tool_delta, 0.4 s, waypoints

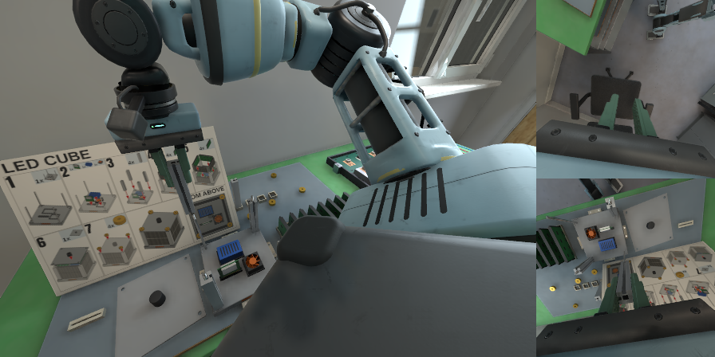R -164 200 259, -3 100 1, -90 -3 -43, 19. L -395 194 -276, 0 100 0, 65 0 -76, 26. Base. Head -55 38. Camera 1277, 0 62 79, 100 0 0

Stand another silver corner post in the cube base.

R500498513500500500481 L500500500 B500500500
